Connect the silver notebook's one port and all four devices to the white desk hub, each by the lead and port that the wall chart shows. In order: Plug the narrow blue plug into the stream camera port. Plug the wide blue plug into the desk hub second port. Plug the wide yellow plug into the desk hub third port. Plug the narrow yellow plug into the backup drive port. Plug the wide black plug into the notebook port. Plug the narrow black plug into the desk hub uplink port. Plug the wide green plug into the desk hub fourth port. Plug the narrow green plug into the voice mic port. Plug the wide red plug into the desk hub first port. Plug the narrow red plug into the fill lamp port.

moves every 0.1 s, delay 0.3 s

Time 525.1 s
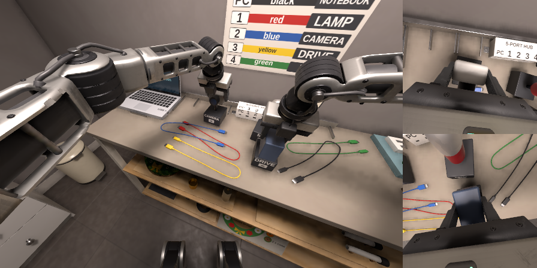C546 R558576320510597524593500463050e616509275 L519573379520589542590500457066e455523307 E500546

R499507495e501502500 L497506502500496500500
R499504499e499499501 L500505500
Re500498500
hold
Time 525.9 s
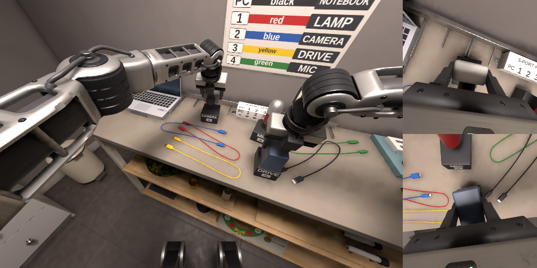C546 R558578314508597525595500468050e618510272 L515576384511588546597500477066e459524306 E500546

L500501500
hold
hold
hold
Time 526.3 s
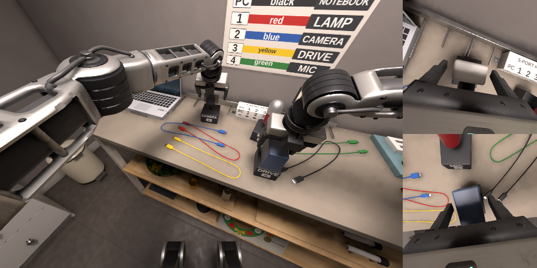C546 R558578314508597525595500468080e618511272 L515576384511588546597500477100e459524307 E500546

hold
R500488500 L498489494
R500475500 L497478488
R500467500 L496470484500501500500
R501465503500501500500e499485494 L496471481500504500500
R504465516500503500500 L497480476500514499500
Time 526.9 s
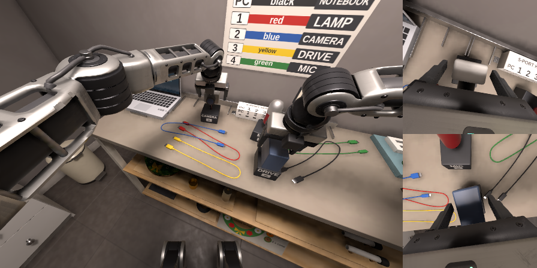C546 R558576314508597525595500469080e618510272 L515574383510588545597500477100e458523307 E500546

R508466529500506500500 L497493470500525499500
R512472543499509500500 L498505470500531500500
R514478552500511500500 L500513471500534500500
R514482553500511500500 L501517472500534500500
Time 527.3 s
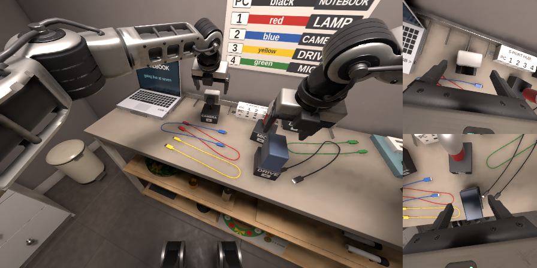C546 R559562317509596525594500467080e618504270 L513563374515588545595500468100e446516307 E500546

R514484548501510499500e480491518 L500517472500534499500
R511490537501508499500e483493515 L500517472500534499500e481516496
R507497526501505500500e488497511 L500517472500534499500
R504505514 L500516472500535500500
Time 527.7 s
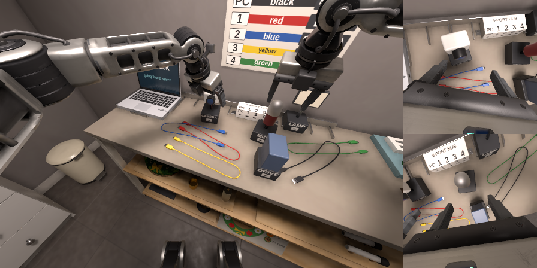C546 R565551337512597522588500453080e612501276 L513567361534588533569501428100e432520306 E500546

R502509505 L500517473500535500500
R500508500 L500516474500533499500
R500506500 L501517475500530499500
R500503500500501500500 L503519482500522500500
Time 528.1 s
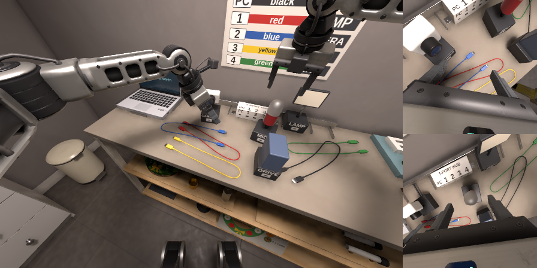C546 R568549349514597521584500446080e606499281 L513574349547587512524500403100e425527305 E500546

L505521488499513500500
L505517494499506500500
L504512498
L503508500
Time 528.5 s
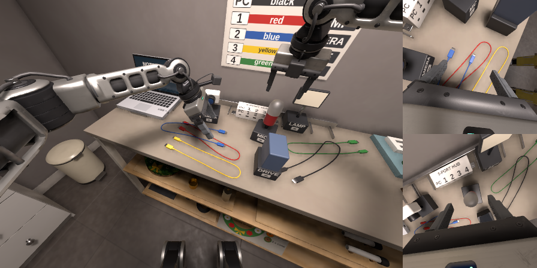C546 R568552349514597522584500446080e607500282 L513581339549587491482500402100e426534304 E500546

L502506500
hold
hold
hold
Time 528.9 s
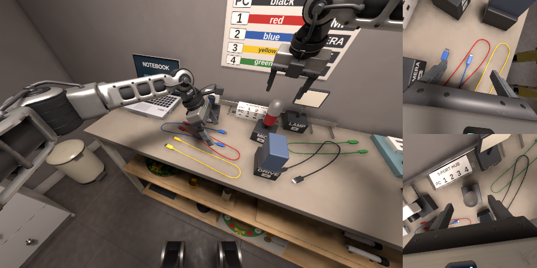C546 R568552349514597522584500445080e607500282 L515587338549587488477499403100e428537305 E500546

R500509500 L501508500501505500460
R500518500 L502516500500510500460
R501523500 L503520500500511500460
R500523500 L503518500500509500460
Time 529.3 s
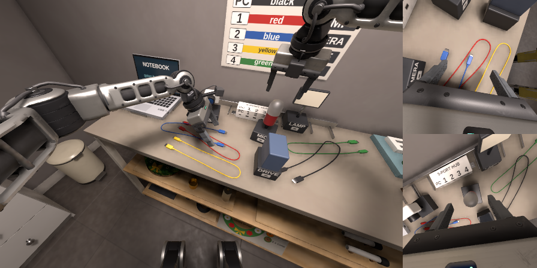C546 R568552349514597522584500445080e607500282 L515588338549587488477500403100e428538305 E500546

R500521500 L502516499500506500462
R500519500 L502514499500503500500
R500511500 L502512499
L502510500
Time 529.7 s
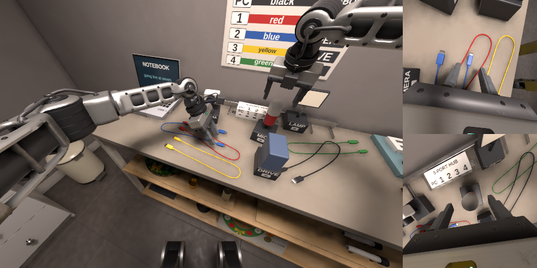C546 R568560349514597522584500445080e608504282 L516595338547587481463500407027e433542305 E500546

L501507500
L501505499
R500500500
hold
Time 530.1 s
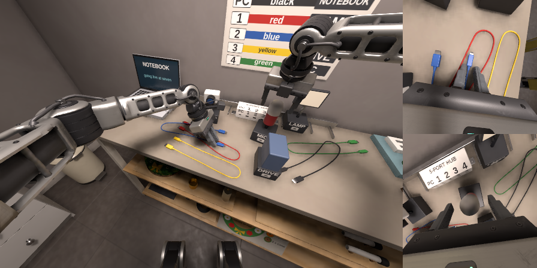C546 R568565349514597522584500445080e608506283 L517601337546587480461500408018e435544305 E500546

hold
R500500500500500500460 L501502501500500500510
R500500500500500500460 L501500502
R500500500500500500460
R500500500500500500460
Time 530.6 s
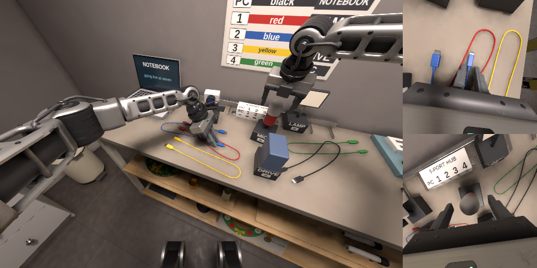C546 R568565349514597522584500445080e608506283 L517601337546586480461500408019e435545305 E500546

R500500500500500500490 L503500499
R501500500500500500490 L506500497
R501500500500500500490 L508500496
L508500497
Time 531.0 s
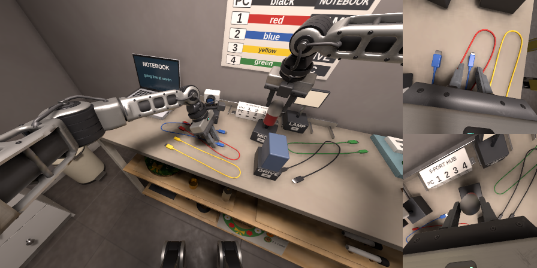C546 R568565349514597522584500446044e608506283 L517601338546586480461500408028e435545305 E500546

L507500498
L504500498
L502500499
hold
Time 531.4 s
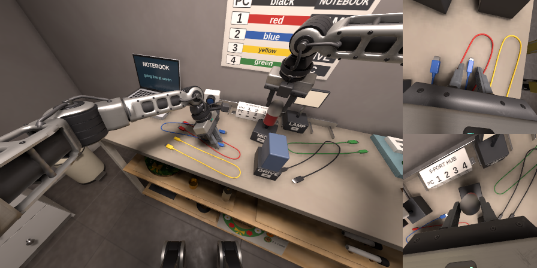C546 R568565349514597522584500446044e608506283 L521601336546586480461500408028e437545305 E500546

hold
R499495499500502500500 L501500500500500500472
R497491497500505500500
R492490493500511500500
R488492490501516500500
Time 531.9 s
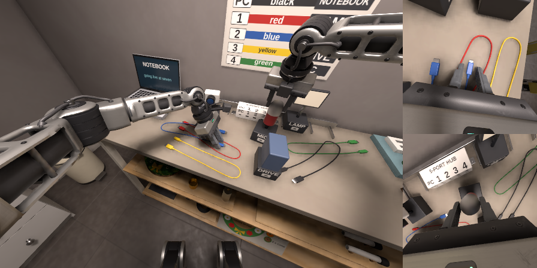C546 R568565349514597522584500446044e608506283 L521601336546586480461500408028e438545305 E500546

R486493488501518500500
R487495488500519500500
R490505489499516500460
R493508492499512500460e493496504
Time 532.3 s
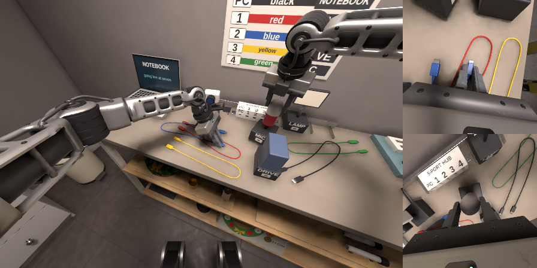C546 R565563346517597519574500433045e606504284 L522601336546587480461500408011e438545305 E500546

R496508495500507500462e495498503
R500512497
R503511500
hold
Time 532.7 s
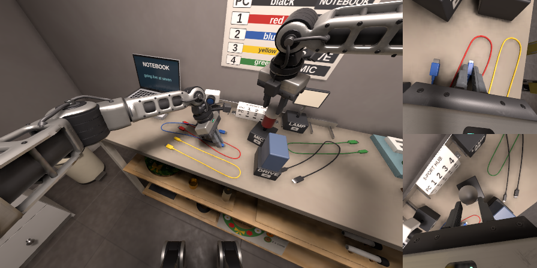C546 R561562342521597516557501418033e603501286 L522601336546586480461500408011e438545305 E500546

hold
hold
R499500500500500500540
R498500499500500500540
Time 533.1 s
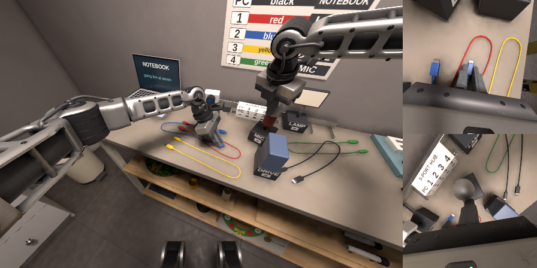C546 R560566341522597514555500416000e602502287 L522601336546587480461500408011e438545305 E500546

R499500499500500500540
R500501500500499500539
R504503504499496501500
R509506508498492503500
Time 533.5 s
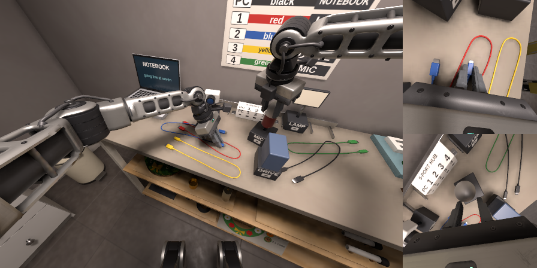C546 R560565341521597514555500416042e602502287 L522601336546586480461500408011e438545305 E500546

R511507510497491504500
R511507510497491503500
R509506508498492502500
R507504506499494502500
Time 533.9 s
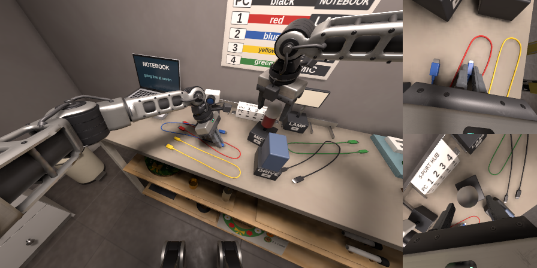C546 R562567343518597514561500421072e604504286 L522601336546586480461500408011e438545305 E500546

R505503504499496501500
R503502503499497501500
hold
hold
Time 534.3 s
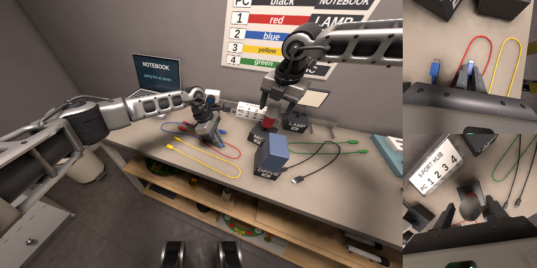C546 R566569346513598513569500428072e606506286 L522601336546587480461500408011e438545305 E500546

hold
R499500498500500500460
R498500497500500500460
R498500498500500500460
